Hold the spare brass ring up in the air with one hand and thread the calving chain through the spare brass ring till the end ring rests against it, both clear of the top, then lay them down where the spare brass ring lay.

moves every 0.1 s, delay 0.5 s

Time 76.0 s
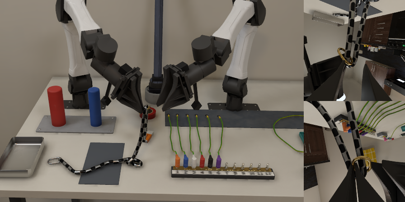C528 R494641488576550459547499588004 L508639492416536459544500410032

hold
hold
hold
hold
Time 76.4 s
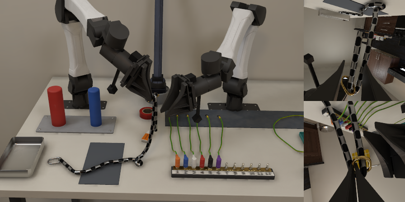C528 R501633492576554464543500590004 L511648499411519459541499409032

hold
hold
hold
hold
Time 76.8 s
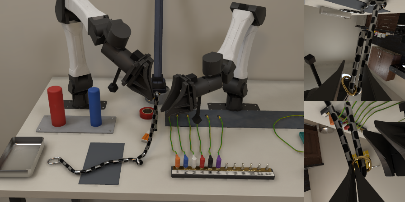C528 R501632492576555465542500591004 L511648499410517460541498409032

hold
hold
hold
hold
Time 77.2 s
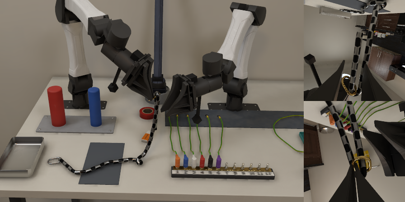C528 R501632492576555465542500591004 L511648499410517460541498409032

hold
hold
hold
hold
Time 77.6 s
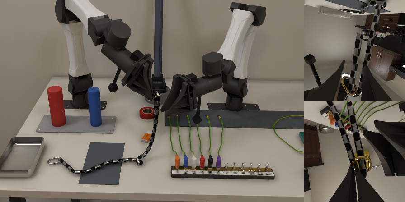C528 R501632492576555465542500591004 L511648499410517460541498409032

hold
hold
hold
hold
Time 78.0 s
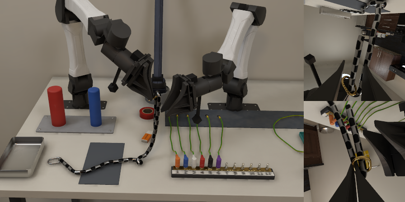C528 R501632492576555465542500591004 L511648499410517460541498409032

hold
hold
hold
hold
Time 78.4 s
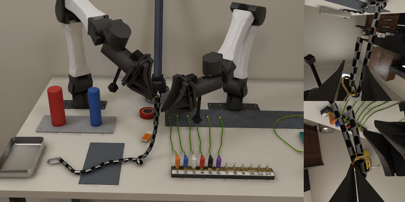C528 R501632492576555465542500591004 L511648499410517460541498409032

hold
hold
hold
hold
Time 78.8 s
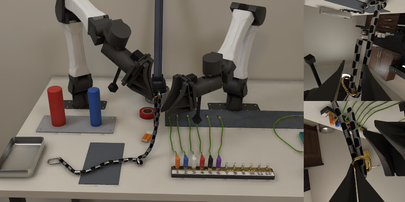C528 R501632492576555465542500591004 L511648499410517460541498409032

hold
hold
hold
hold
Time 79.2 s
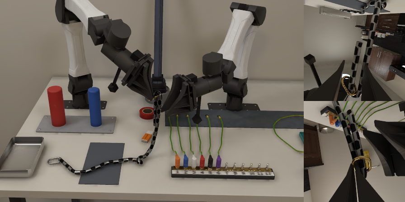C528 R501632492576555465542500591004 L511648499410517460541498409032

hold
L502504502
hold
L501504502
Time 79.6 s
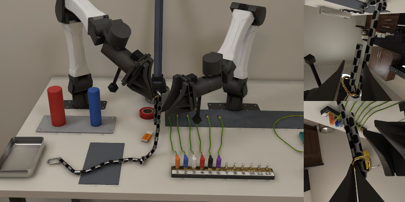C528 R501632492576555465542500591004 L511648499410517460541498409032

L501503502501500501500
hold
hold
hold
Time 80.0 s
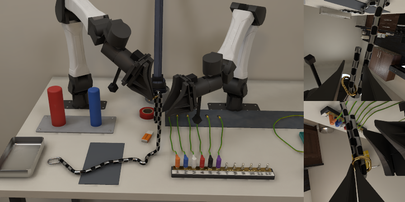C528 R501632492576555465542500591004 L511649499410517460541498409032

hold
hold
hold
hold
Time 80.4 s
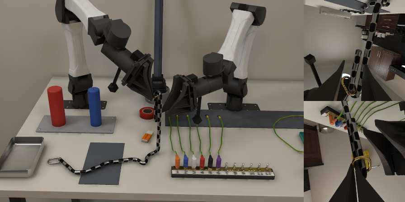C528 R501632492576555465542500591004 L511649499410517459541499409032

hold
hold
hold
hold
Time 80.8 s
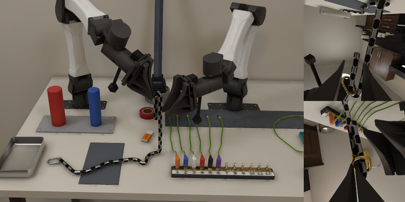C528 R501632492576555465542500591004 L511649499410517459541499409032

hold
hold
hold
hold
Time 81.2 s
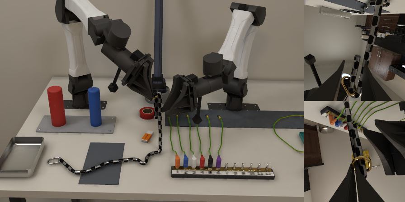C528 R501632492576555465542500591004 L511649499410517459541499409032

hold
hold
hold
hold
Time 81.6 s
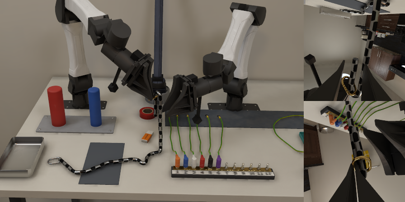C528 R501632492576555465542500591004 L511649499410517459541499409032

hold
hold
hold
hold
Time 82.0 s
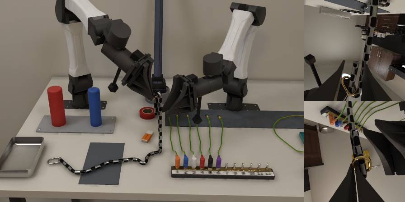C528 R501632492576555465542500591004 L511649499410517459541499409032

hold
hold
hold
hold
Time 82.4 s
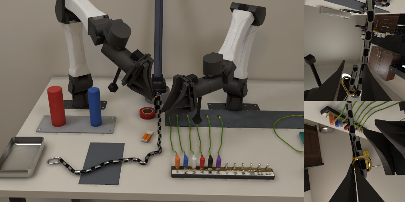C528 R501632492576555465542500591004 L511649499410517459541499409032

hold
hold
hold
hold
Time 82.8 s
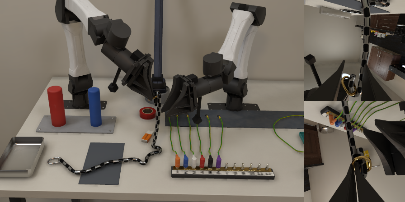C528 R501632492576555465542500591004 L511649499410517459541499409032

hold
hold
hold
hold
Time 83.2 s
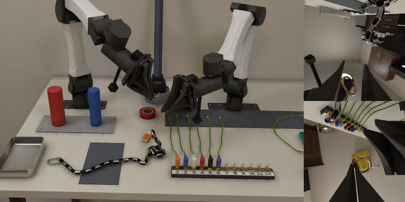C528 R501632492576555465542500591004 L511649499410517459541499409032

R498495496 L501503501502500498500
R490495495 L503504500503499496500
R479494493 L506503498505498492500
R466494491 L506497495505497490500
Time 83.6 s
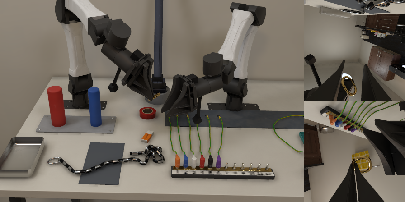C528 R501632492576555465542500591004 L511649499410517459541499409032

R457494491 L507493492505496488500
R453495492 L509494491506495486500
R454496494 L510497493508495484500
R459496495 L510498495508495484500
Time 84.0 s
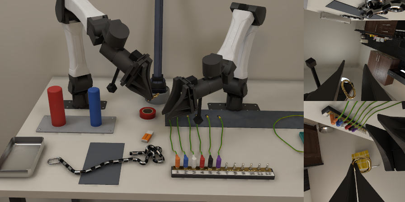C528 R499632491576554465542500591004 L512652500411523460541501409032

R470494496 L510500495508495484500
R480491495 L510502495509496483500
R489493496 L510503496509496484500
R496496498 L508502497508497486500
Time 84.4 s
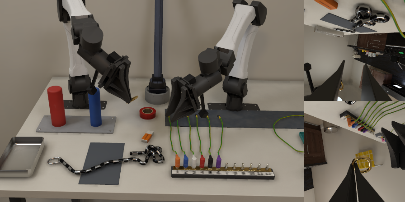C528 R482632486576554464543500590004 L515652498419542459546502411032

L506501498505498489500
L504500497503499492500
hold
hold
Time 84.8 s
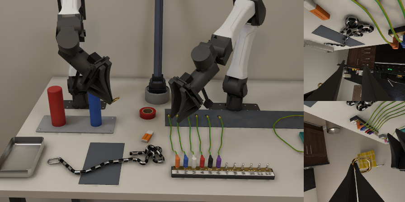C528 R471631485576554464543500590004 L519652497433563461552502415032

L500500499500500498500
hold
hold
L497500496500502498500
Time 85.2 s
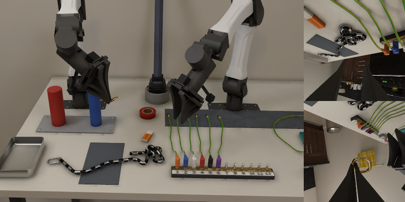C528 R471631485576554464543501590004 L522653496443574464555502416032

L494502493500505496497
L489504490501509494500
L486505488502512492500
L481507485503515491500
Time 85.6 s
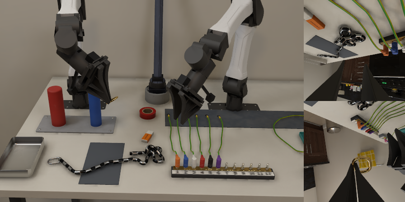C528 R471631485576554464543501590004 L522653496443574464555502417032

L479508484503517491500
L478510484504518491500
L479510484504519490500
L481513484504519490500
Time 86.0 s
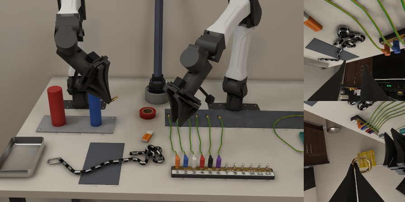C528 R471631485576554464543501590004 L520654494445577467551500414029

L484516485505519490500
L488521488505518490500
L491524490504516491500
L494525494503512493500
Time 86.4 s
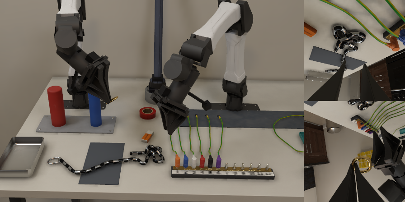C528 R471631485576554464543501590004 L512657486450585482529497404029

L496523495502509495500
L497521498
L497519499
L498515499
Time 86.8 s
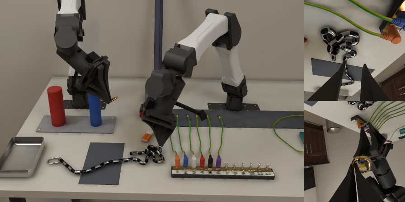C528 R471631485576554464543501590004 L508662480459591494509498400029

L499515501
hold
hold
hold
